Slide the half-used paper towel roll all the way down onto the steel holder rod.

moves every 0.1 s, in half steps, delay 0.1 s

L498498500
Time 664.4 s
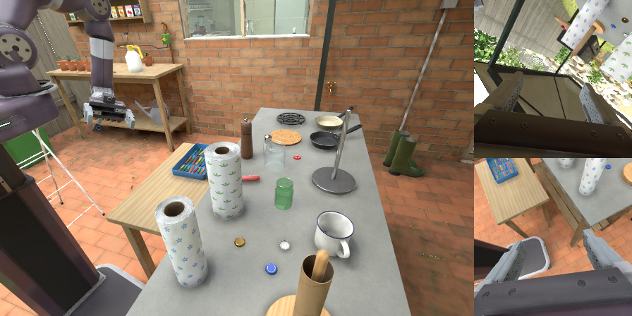C533 R376567297546573551578494437094e342457278 L411562394552507415576541550094e390492460

B504500501
R498498499 B513500505
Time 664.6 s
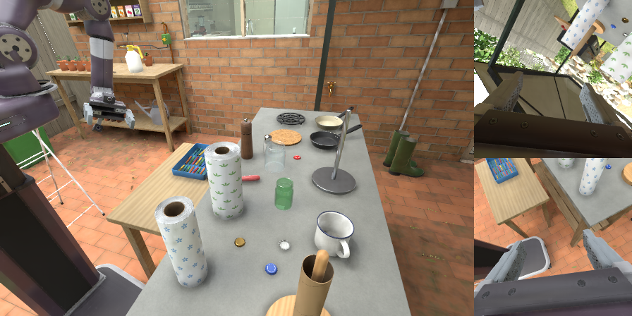C533 R377567297546573551578494437094e342457278 L411562394552507415576541550094e389492460

B526501511
L507502494 B540502516
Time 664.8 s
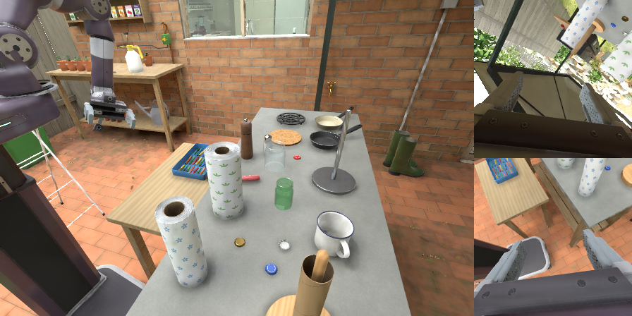C533 R379566297546573551578494438094e345457277 L413562394553507415576541551094e391492460

B551502520
B558502523
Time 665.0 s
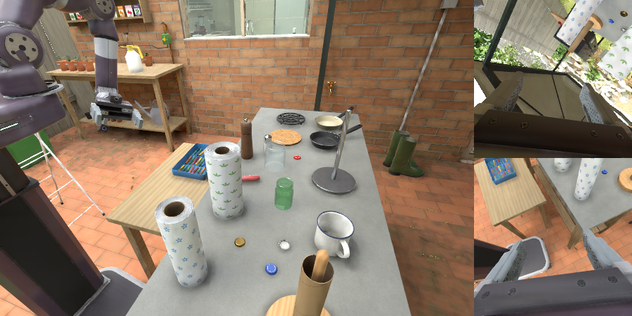C533 R389567294545573552580494440094e354457274 L421562392555507417574541553094e396492458

B562503525
B563503525
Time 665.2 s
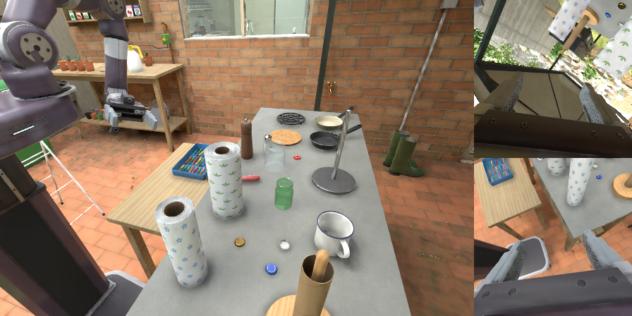C533 R405567290543573554582494443094e368457269 L433563389558508419572541555094e404493455

B561503524
B556502522
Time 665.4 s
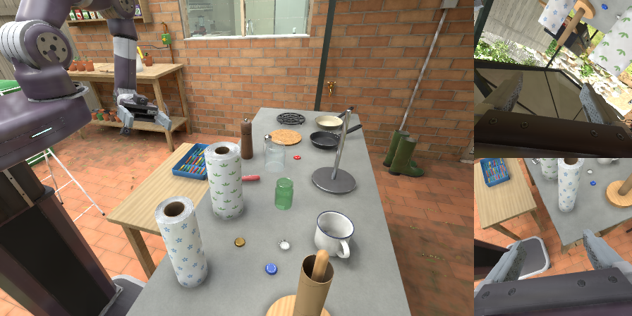C533 R419567287541573555584494446094e383457265 L444562387561508421570541558094e412492452

B548502519
L496498500 B537501515
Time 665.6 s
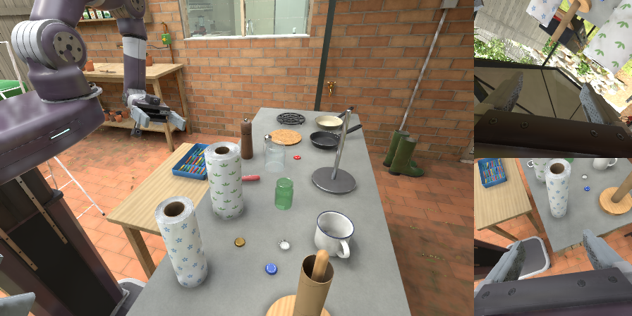C533 R433567285539573557586495449094e398457262 L454563386563508423568541560094e421492450

B525501510
B511500505
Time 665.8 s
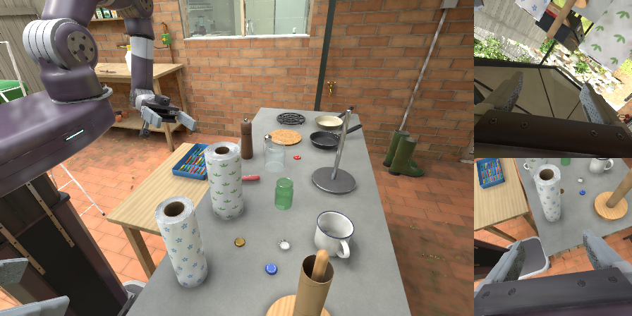C533 R441567284537573558587495450094e408457260 L460563385565508424567541562094e426492448

hold
hold
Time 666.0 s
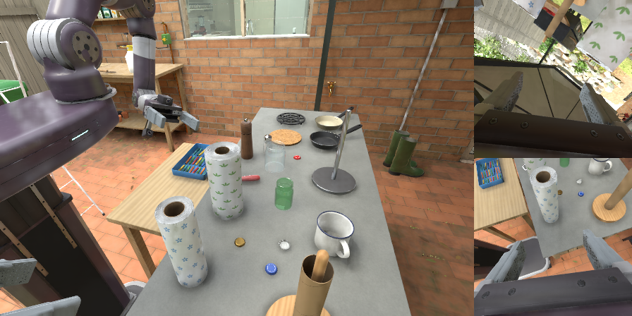C533 R443567284537573558587495451094e411457260 L461563386565508425567541562094e428492448

hold
hold
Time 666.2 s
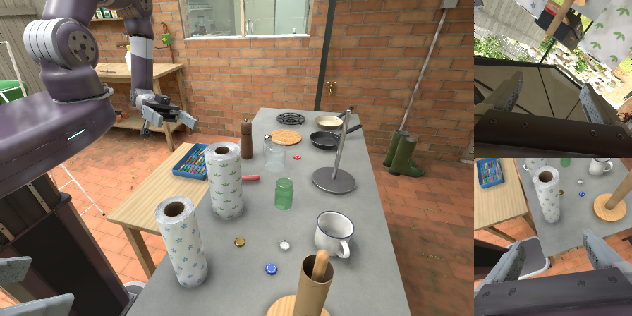C533 R441567285538573558587494451094e411457260 L460562386565507425567541562094e428492448

hold
hold
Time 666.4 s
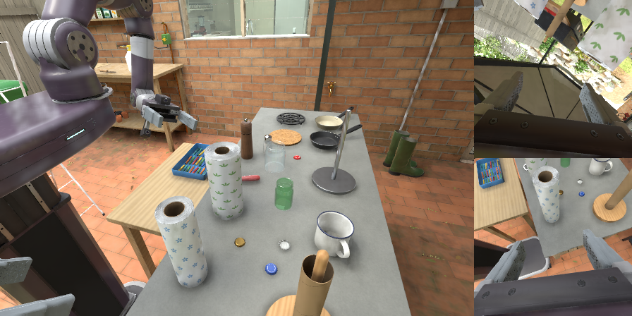C533 R442567284537573558587494451094e411457260 L460562386565507425567541562094e428492448

hold
hold
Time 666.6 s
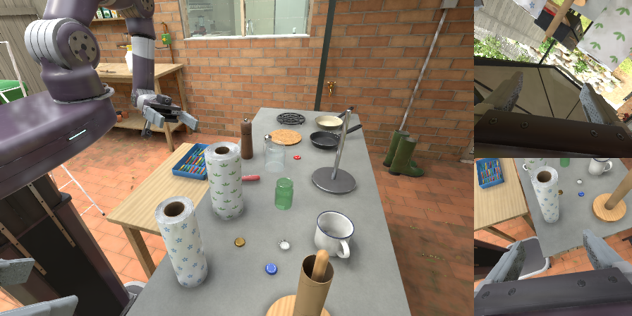C533 R442567284537573558587494451094e411457260 L461563386565508425567541562094e428493448

hold
hold
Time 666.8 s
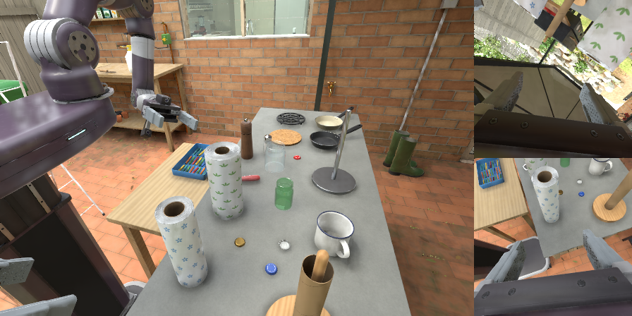C533 R442567284537573558587494451094e411457260 L460562386565507425567541562094e428492448

L506496498496498506500
L512490497495496512500
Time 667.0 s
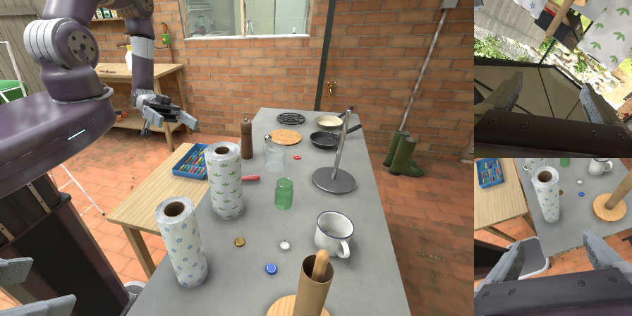C533 R442567284537573558587494451094e411457260 L461562386566508425566543562094e429492447

L520486497491494519500
L524482494488494525500
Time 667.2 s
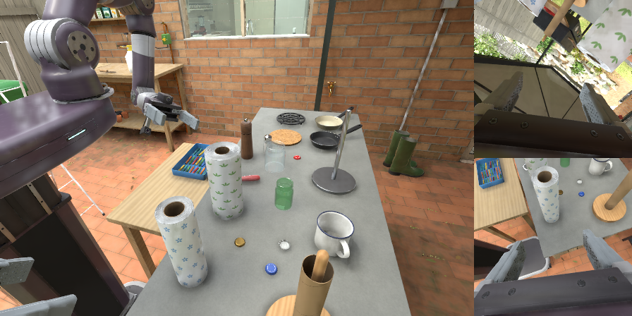C533 R442567284537573558587494451094e411457260 L462561385566510426563547562094e429491447

L530480494484492529500
L532478494484490531500
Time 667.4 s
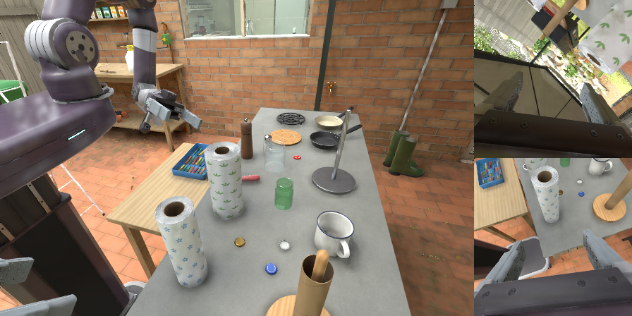C533 R442567284537573558587494451094e411457260 L465560385567513427556556561094e432487445

L531478492484490531500
L531476492484490531500
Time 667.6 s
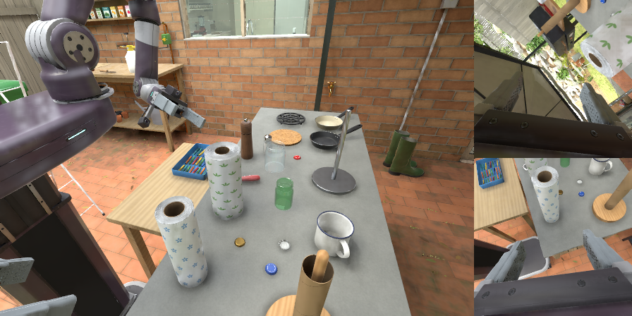C533 R442567284537573558587494451094e411457260 L469558384568517428546566559094e436483441

L531478490482490531500
L529478488482490531500
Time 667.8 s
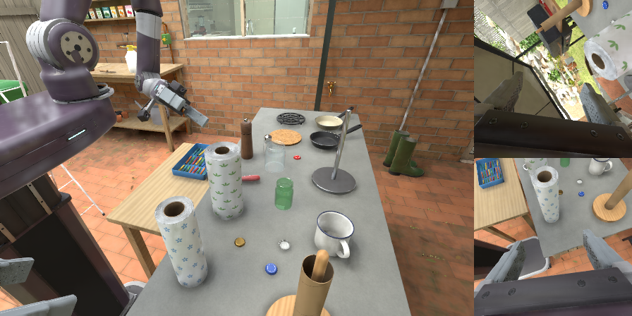C533 R442567284537573558587494451094e411457260 L472555383568521430536574557094e439477437

L529478486484492533500
L529480484484492533500
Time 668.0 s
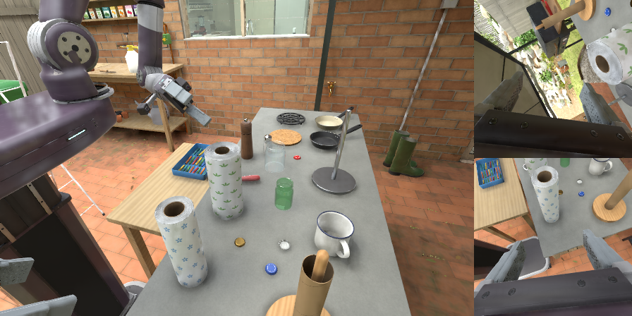C533 R442567284537573558587494451094e411457260 L475553382568525431524581553094e442473433

L529482480482490531500
L526482476482490531500
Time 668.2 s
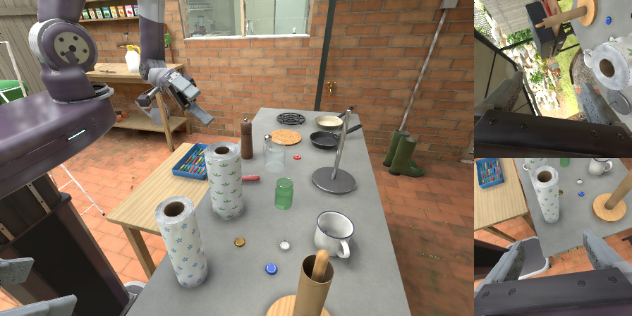C533 R442567284537573558587494451094e411457260 L479552380566530431512586549094e445467428

L522486472484490531500
L520490468484492531500
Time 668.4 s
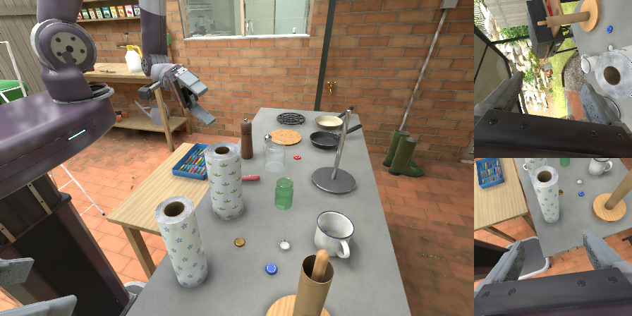C533 R442567284537573558587494451094e411457260 L482550378565534432500590544094e447463422

L511496465482492531500
L505502462484492531500e509484455
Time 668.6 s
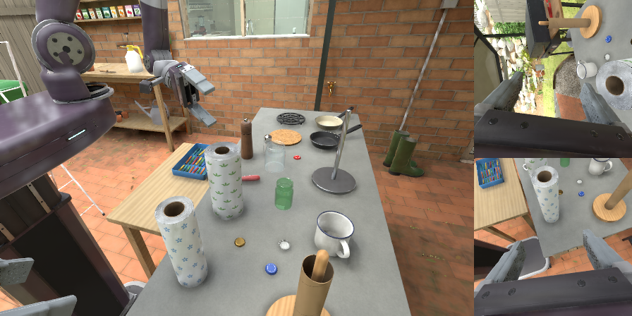C533 R442567284537573558587494451094e411457260 L484549374563537432487591538094e448460417

L499508462484490533500e507490457
Re502500500 L491512463484490533500e503496460
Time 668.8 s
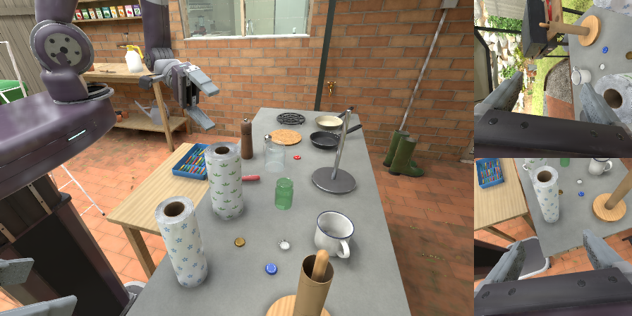C533 R442567284537573558587494451094e411457260 L484551369560542432471591531094e450458410

L485516463484492531500e508502467
L483518465482492531500e514506475
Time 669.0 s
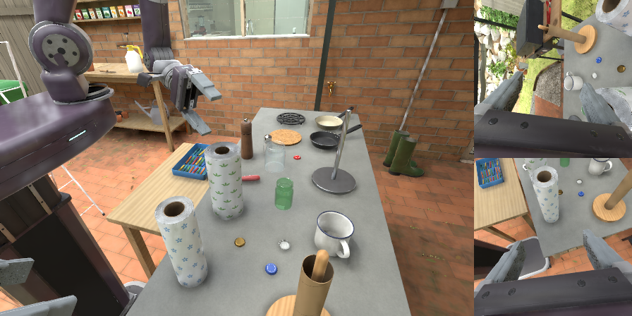C533 R442567284537573558587494451094e411457260 L483552366558544432462589526094e450457408

L482520467482492533500e518508479
L480522469484492533500e521510480
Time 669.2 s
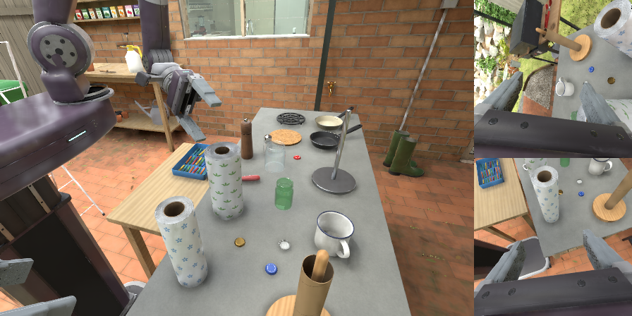C533 R442567284537573558587494451094e411457260 L481555362554547430448584517094e453459404

L478524472484492533500e523514482
L478524472484490533500e523518482
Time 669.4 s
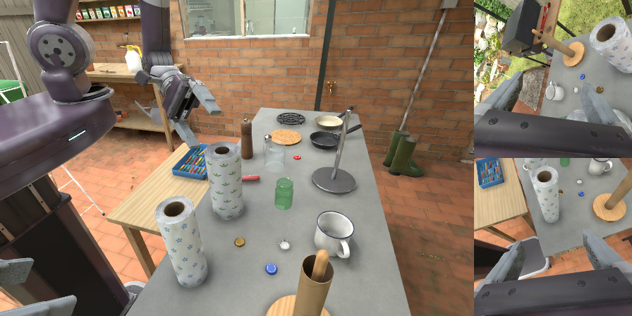C533 R442567284537573558587494451094e411457259 L479557358550550429438578511094e455460402

L478526474484490533500
L476526474484492533500
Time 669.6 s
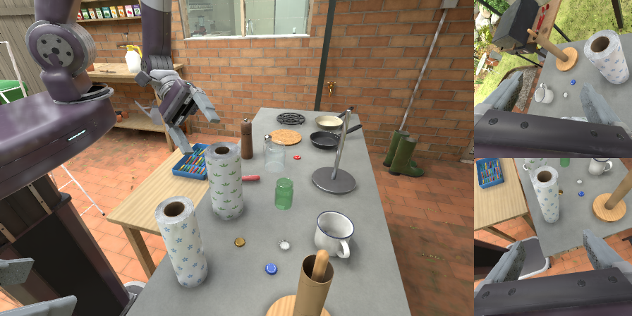C533 R442567284537573558587494451094e411457259 L478559356547551428431572505094e456461401

L476524476484492531500
L474526476484492531500
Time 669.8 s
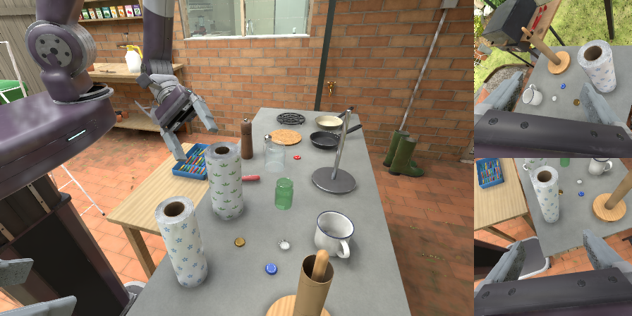C533 R442567284537573558587494451094e411457259 L475562353543553427422563499094e459463399

L474526478484492533500
L474526478482492533500
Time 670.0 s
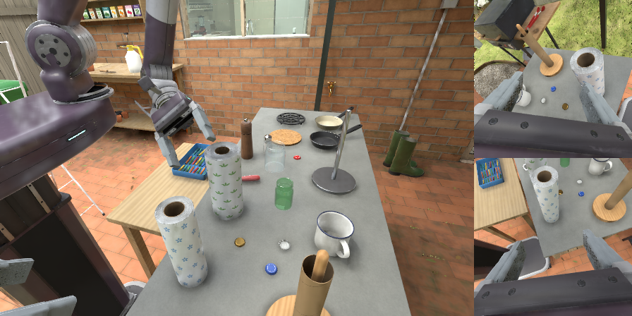C533 R442567284537573558587494451094e411457259 L473565351539554425415553493094e462466398

L474526478482490533500
L474528478484490533500
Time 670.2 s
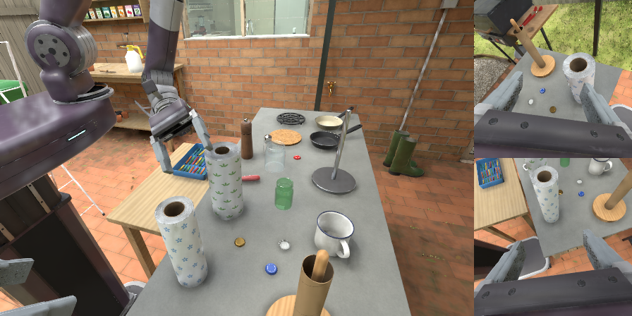C533 R442567284537573558587494451094e411457259 L470568348535553423410541487094e465469397

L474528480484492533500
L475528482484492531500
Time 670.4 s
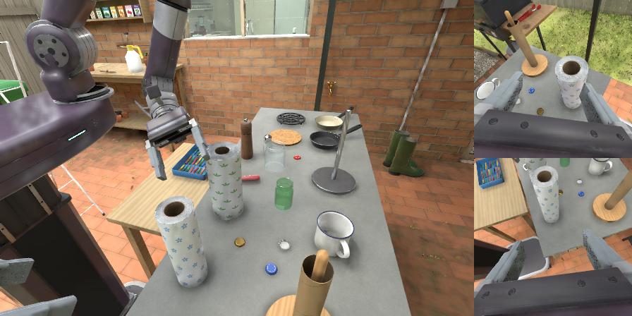C533 R442567284537573558587494451094e411457259 L468571346531553421406529482094e468474395

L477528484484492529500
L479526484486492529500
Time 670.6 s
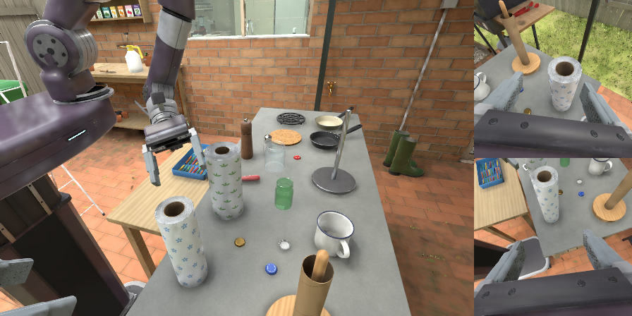C533 R442567284537573558587494451094e411457259 L466574344528552419404516478094e471478394

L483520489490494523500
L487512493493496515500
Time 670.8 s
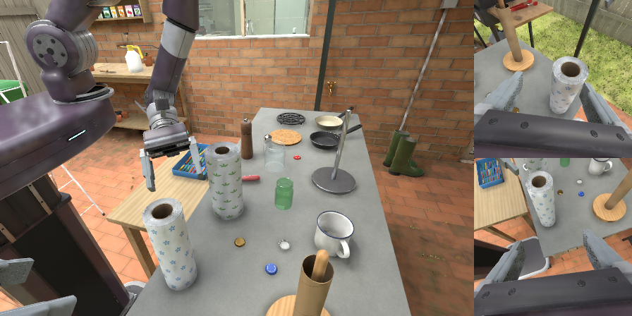C533 R442567284537573558587494451094e411457259 L464577342525551417403505474094e473483393

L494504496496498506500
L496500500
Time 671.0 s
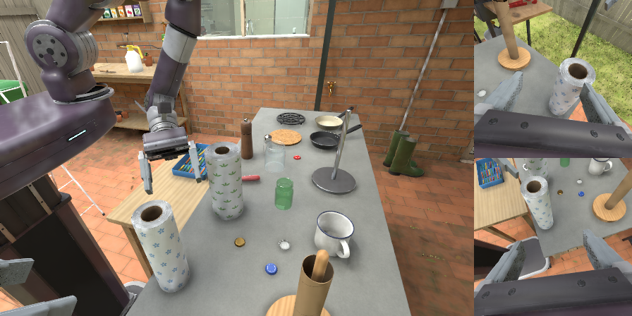C533 R442567284537573558587494451094e411457259 L463578341524550417404500473094e475486393

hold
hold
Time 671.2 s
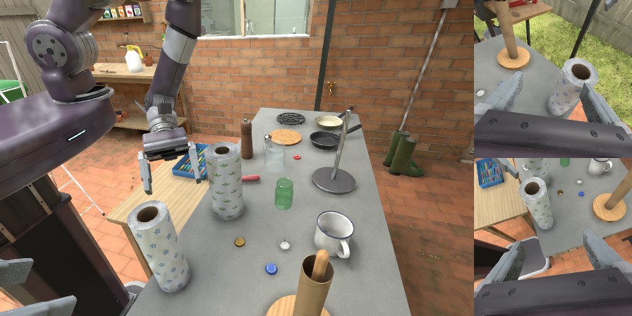C533 R442567284537573558587494451094e411457259 L463578341524550417404500473094e475486393

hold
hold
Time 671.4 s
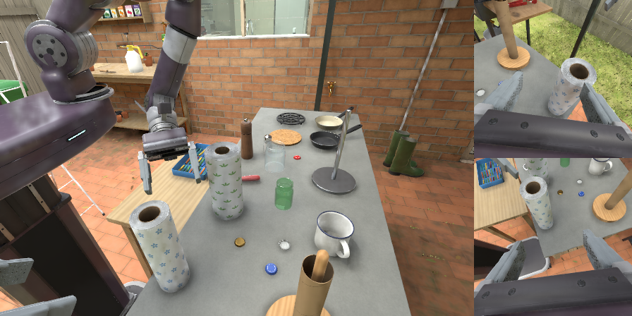C533 R442567284537573558587494451094e411457259 L463578342523550417404500473094e475486393

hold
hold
